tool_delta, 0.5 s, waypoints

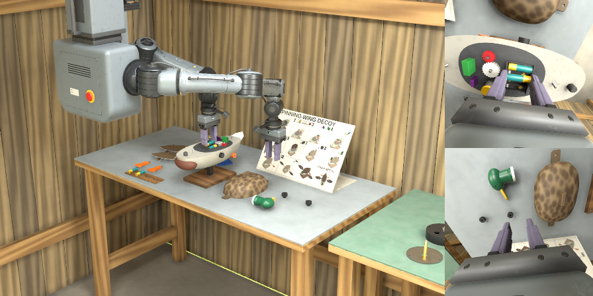R 195 959 2585, 0 100 0, -74 0 67, 33. L -68 958 2783, 0 100 0, -66 0 -75, 48. Base. Camera 1941, 0 34 94, 100 1 0

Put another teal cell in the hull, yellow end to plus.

R500500499 L500500490500500500490 B500500500
